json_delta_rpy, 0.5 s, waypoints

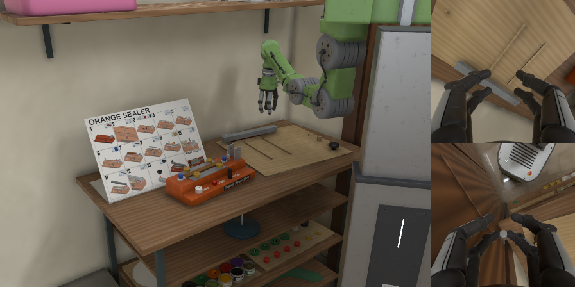R 424 -35 163, 0 0 -100, -42 91 0, 28, tips 18 -22 147, 18 22 147, -18 13 148, -18 -13 148. L 486 451 176, 0 0 -100, -98 20 0, 42, tips 18 29 147, 18 -29 146, -18 -29 147, -18 29 147. Base. Camera -1219 282 716, 90 21 -38, 23 -97 -1

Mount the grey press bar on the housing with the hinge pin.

{"right": {"position": {"x": 0.1, "y": 0.4, "z": 0.1}, "thumb": {"thumb_x": 0.0, "thumb_y": -0.1, "thumb_z": 0.0}, "index": {"index_x": 0.0, "index_y": 0.0, "index_z": -0.1}, "middle": {"middle_x": 0.0, "middle_y": -18.1, "middle_z": -7.5}, "ring": {"ring_x": 0.0, "ring_y": 17.9, "ring_z": -7.8}}, "left": {"position": {"x": 39.2, "y": 69.9, "z": -68.0}, "rotation": {"roll": 0.1, "pitch": 0.4, "yaw": 36.6}, "thumb": {"thumb_x": 0.0, "thumb_y": -0.4, "thumb_z": 0.0}, "index": {"index_x": 0.0, "index_y": 0.4, "index_z": -0.1}, "middle": {"middle_x": 0.0, "middle_y": 0.5, "middle_z": -0.1}, "ring": {"ring_x": 0.0, "ring_y": -0.5, "ring_z": -0.1}}}
